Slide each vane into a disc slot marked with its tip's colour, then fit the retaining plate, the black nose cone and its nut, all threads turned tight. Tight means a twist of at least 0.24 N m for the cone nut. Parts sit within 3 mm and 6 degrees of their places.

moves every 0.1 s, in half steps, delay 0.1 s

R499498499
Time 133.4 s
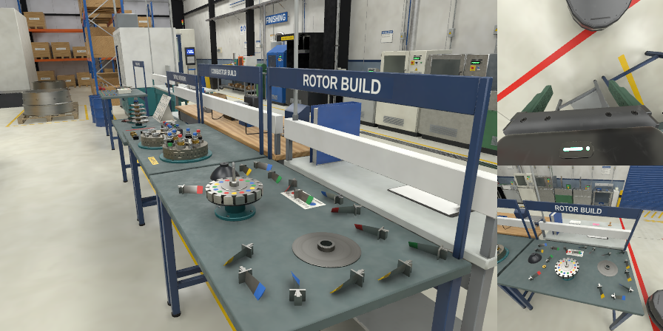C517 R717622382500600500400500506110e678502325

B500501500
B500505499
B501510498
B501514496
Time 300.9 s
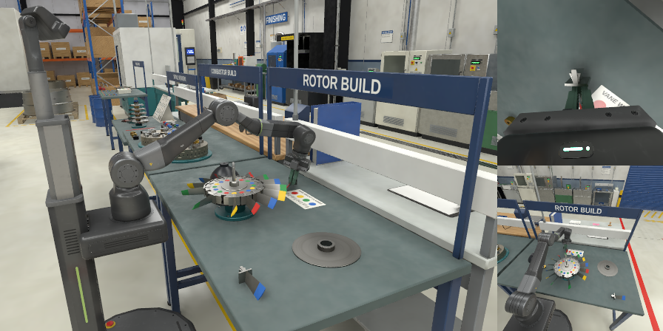C517 R546643639478597511586525456005e473556611

R483382460
R475388438500498500500
R466410412
R458434395499498501500
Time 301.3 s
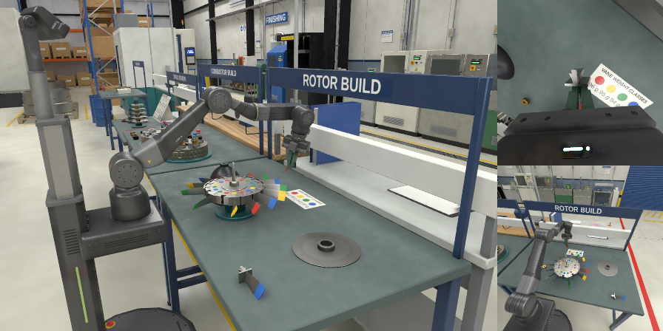C517 R543620631479597512587524456005e467541605

R454460383499496501500
R449476378
R445486377500498500500
R438490381500496500500
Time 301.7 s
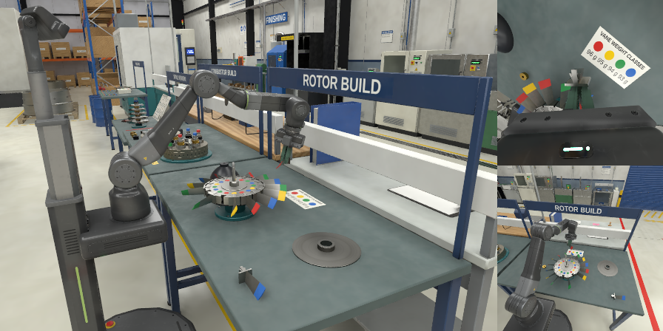C517 R534610607478597511587525458005e458525592

R431490385
R422490391499496501500
R414490397
R408490402499498501500
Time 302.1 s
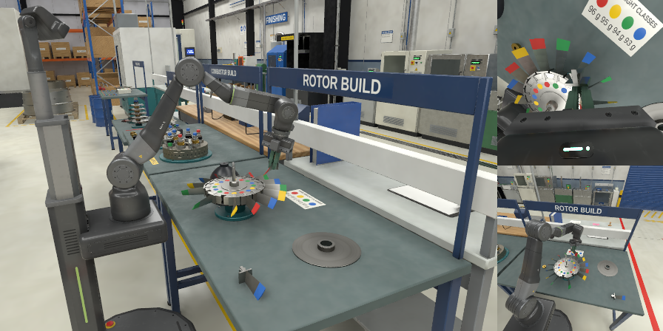C517 R519608582478597511588525460005e447514579

R403490408499496501500
R398490415
R394494419
R393502421500498500500
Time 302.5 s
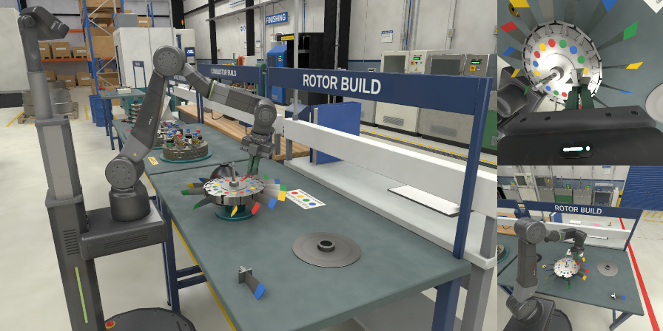C517 R498607562477597510589525462005e432504571

R398516426500496500500
R411530436
R441540457499498501500
R470544479
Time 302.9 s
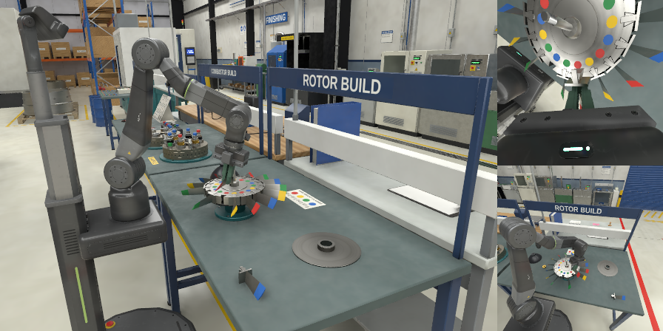C517 R477610546477597510590525464005e419499566

R492536494
R497524500
R499510501
R499502501
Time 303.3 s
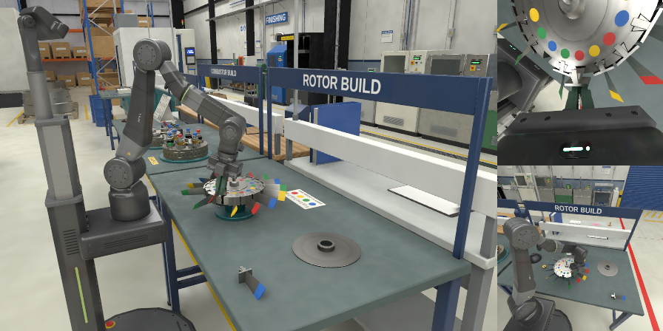C517 R473618543477597510590525464005e422500565

hold
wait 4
R499498504
hold
R499500501
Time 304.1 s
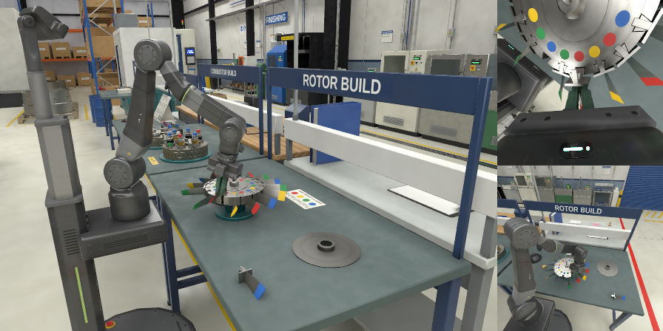C517 R473618544477597510590525464005e422500565

hold
hold
R497504500
R497510500499500499500
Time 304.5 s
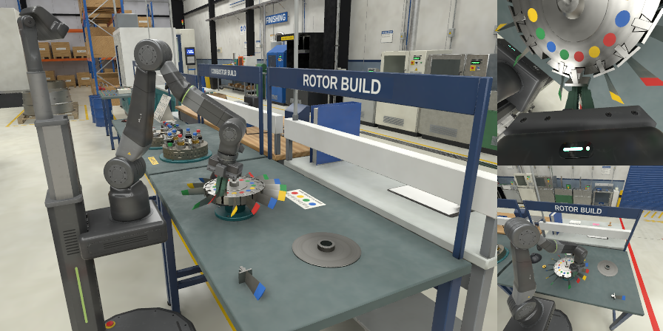C517 R473619544477597510590525464005e422500565

R497514500
R499518501
R499524501
R499528501
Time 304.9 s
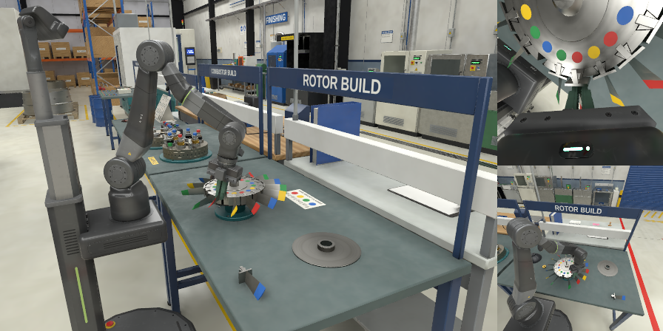C517 R473622544477597509590525464005e424501564

R499526501
R499520501
R499510501
R497502500
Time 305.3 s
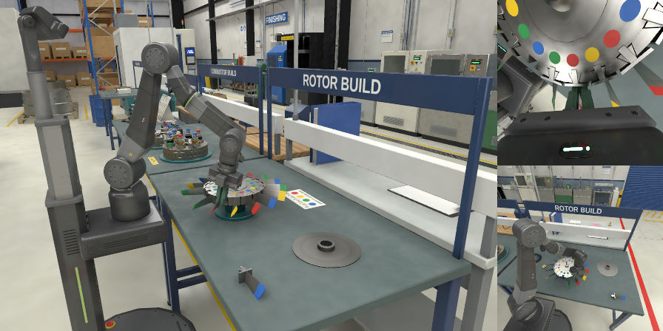C517 R473627544477597509590525464005e428503564

hold
hold
R497502500499500501525
hold
hold
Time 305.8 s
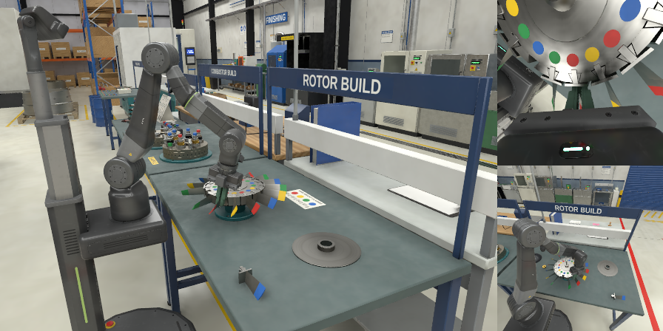C517 R473628544477597510590525464005e428503564

hold
hold
hold
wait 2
R503482500
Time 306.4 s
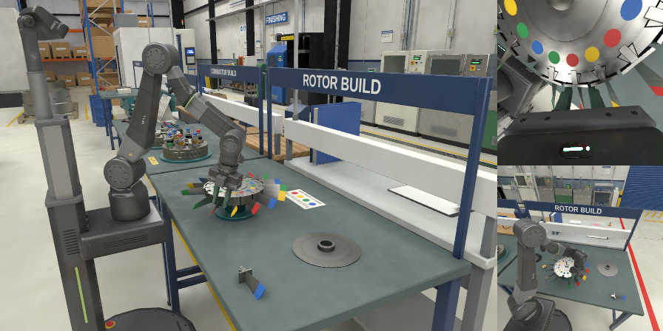C517 R473628544477597509590525464030e429503564

R506464494500498500500
R500456475501494499500
R490462450500490500500
R476476419500482500500
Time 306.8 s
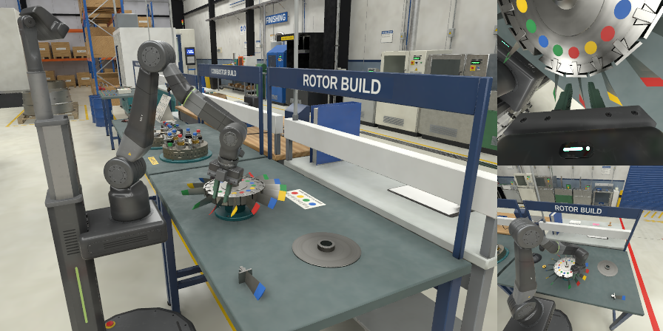C517 R473621540477597509591525467030e425502563

R465492397500474500500
R458502384500472500500
R459510380500470500500
R469514375497468500500
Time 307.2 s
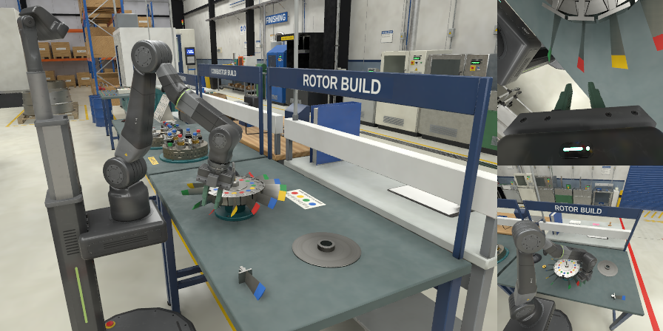C517 R466620517476597505596525484030e423502556

R486516376497466500500
R514516378499464501500
R540518384499464501500
R567518397497466500500
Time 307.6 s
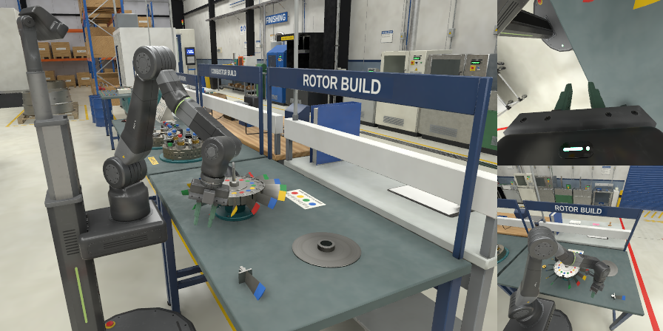C517 R465623491475597499596525508030e428506544

R586516411499466499500
R601516422499468499500
R605518430499470499500
R601522437499472499500
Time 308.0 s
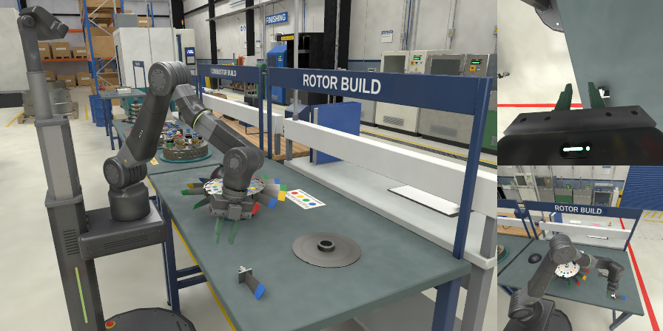C517 R484627471476597493592525531030e441518532

R586526445499476499500
R559528461499482499500
R533528476499490499500
R511524489
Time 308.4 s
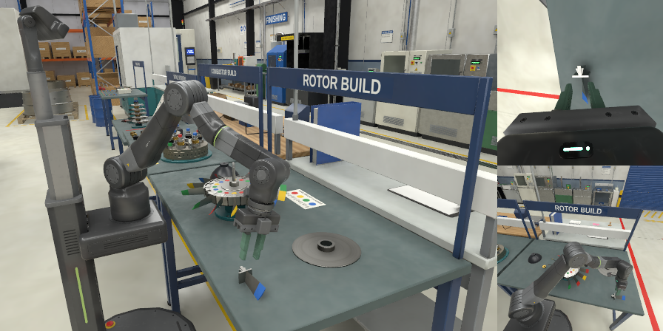C517 R499632460478597489586525545030e453532525

R501520496500498500500
R497510500
hold
hold
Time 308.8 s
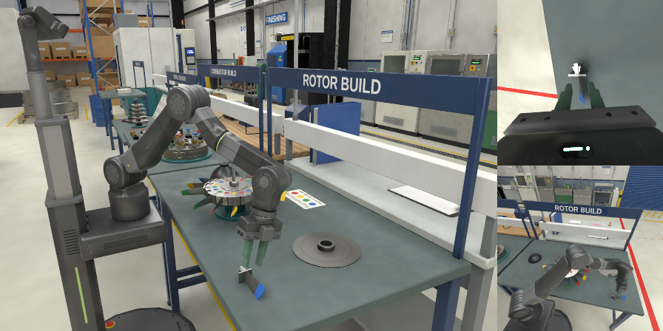C517 R500636459478597489585525546030e455535523

R496512501
R493526501
R489540497
R487544496
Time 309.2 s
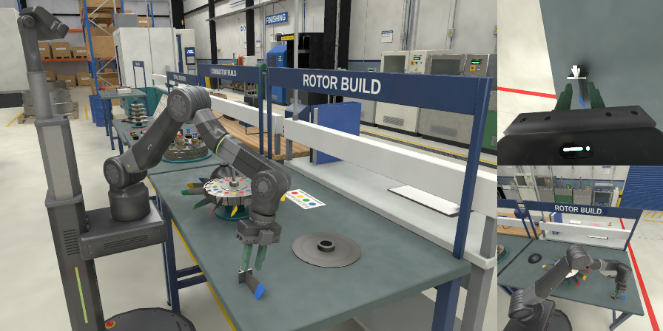C517 R499640459478597489585525546030e456536523

R489538497
R493524499
R496510499
hold
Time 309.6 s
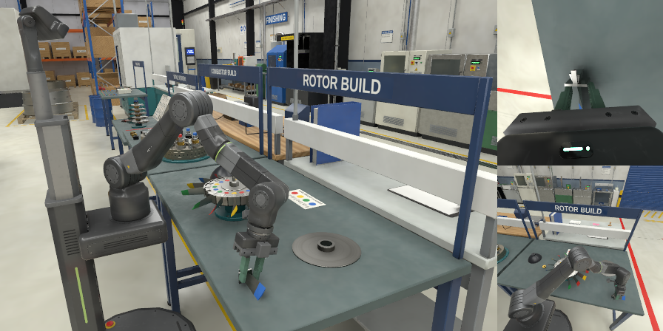C517 R498647458478597489585525546030e457539521

hold
R499498501499500499470
hold
hold
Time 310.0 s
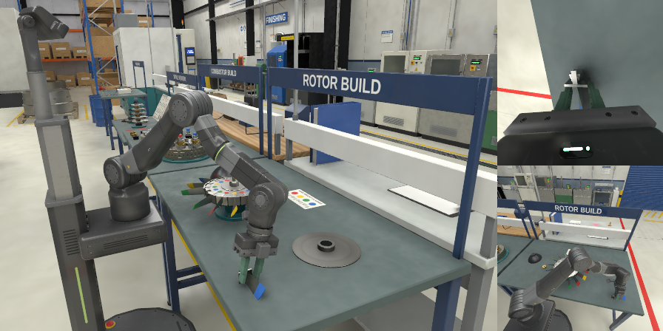C517 R498647458478597488585525546030e457539521

hold
hold
hold
hold
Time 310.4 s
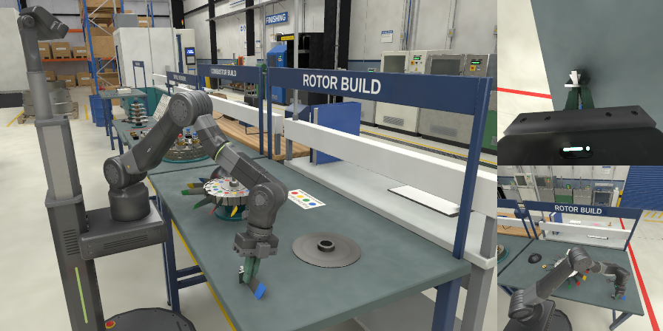C517 R498647458478597488585525546005e457539521

hold
R497478503
R496454507500504500500
R484428530500514500500
R472416557500526500500
R460418588500540500500
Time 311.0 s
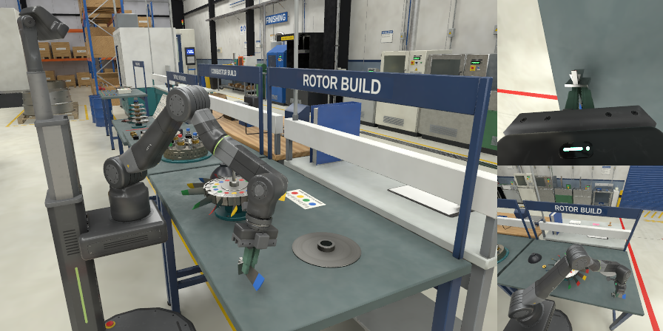C517 R496639461478597489587525542005e454534524

R450432609501550501500
R446446619501554501500
R445456623500556500500
R445462626500558500500
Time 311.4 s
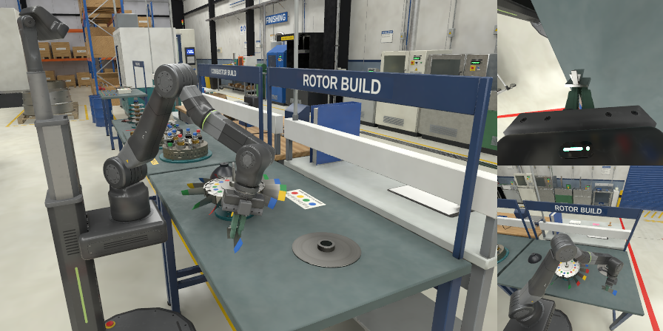C517 R487624482476597497596525510005e443518536

R443466627503560500500
R443470627503560500500
R445470629501558501500
R445472629501558501500
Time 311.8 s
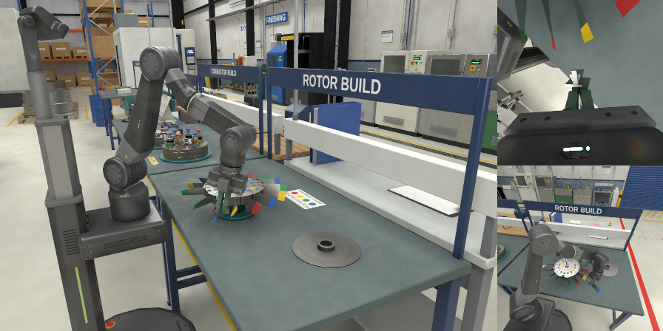C517 R476617509477597508592524469005e429506550

R446476627501560499500
R446482627501560499500
R446488627501560501500
R450498620501556501500
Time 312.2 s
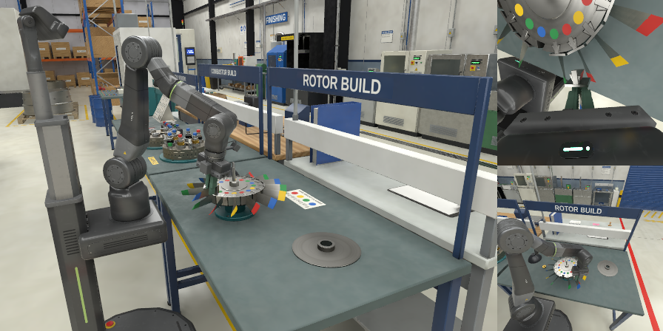C517 R465612536483597517570524433005e412497562

R456508606501550499500
R467518578501536499500
R479526547503522500500
R493528521501510501500
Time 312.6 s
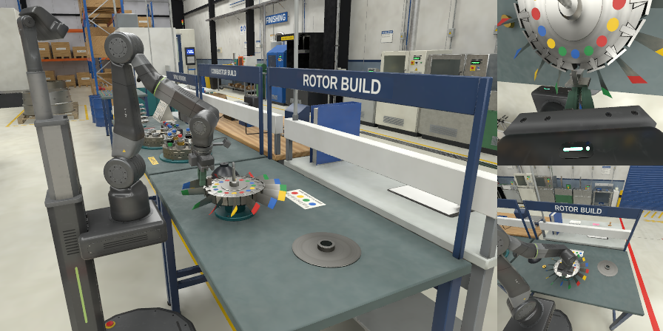C517 R455614558490597522542524413005e397494569

R499522507
R501510501
R500502500
hold
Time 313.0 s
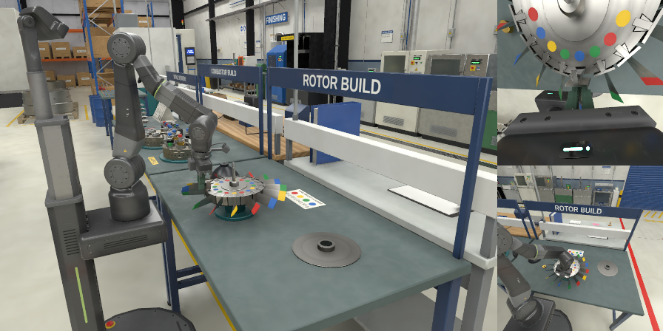C517 R455618561490597523538525411005e400494569

hold
R501504501
R501510501
R500516503
R499518501500502500500
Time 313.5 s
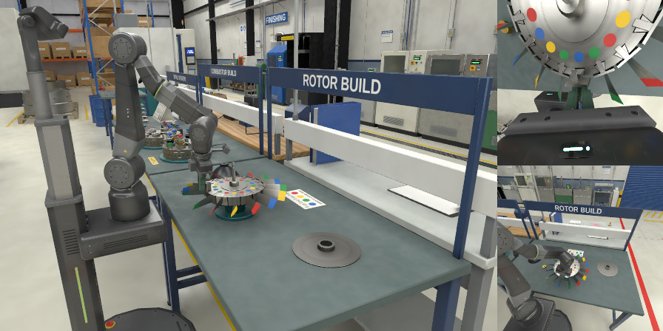C517 R455619561490597523538525411005e401495569

R500524500
R500528500
R500528500
R499522501
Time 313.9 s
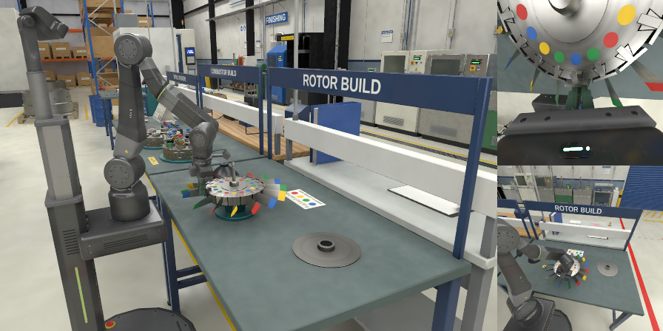C517 R455625561490597523537525411005e406496568

R499512501
hold
hold
R500502500500500500525
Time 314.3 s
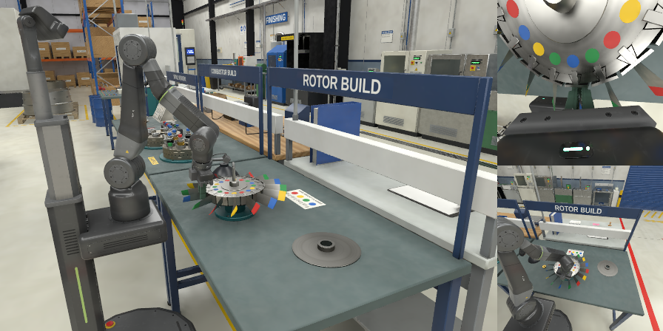C517 R455627561490597523538525411005e409496568

hold
hold
hold
hold
R497498500
